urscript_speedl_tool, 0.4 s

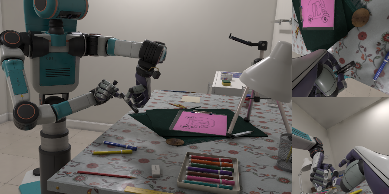R -96 261 1209, 74 11 -66, -44 -67 -60, 15, tips 15 24 122, 15 71 123, 7 36 86, -9 31 78, -18 32 70. L -53 297 1138, -70 70 -14, -48 -60 -64, 0, tips 17 -35 104, 19 -59 104, 7 -32 70, -8 -29 64, -17 -31 57. Camera 1167, 1 22 97, 100 -4 0

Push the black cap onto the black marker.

speedl(in_tool([0.011, -0.002, -0.018, 0.00, 0.00, 0.00]), a=5) # right
rq_move(213) # right
set_thumb([0.000, 0.000, 0.000]) # right
set_index([0.000, 0.000, 0.000]) # right
set_middle([0.000, 0.000, 0.000]) # right
set_ring([0.000, 0.000, 0.000]) # right
set_little([0.000, 0.000, 0.000]) # right
speedl(in_tool([0.002, -0.002, -0.003, 0.00, 0.00, 0.00]), a=5) # left
rq_move(255) # left
set_thumb([0.000, 0.000, 0.000]) # left
set_index([0.000, 0.000, 0.000]) # left
set_middle([0.000, 0.000, 0.000]) # left
set_ring([0.000, 0.000, 0.000]) # left
set_little([0.000, 0.000, 0.000]) # left
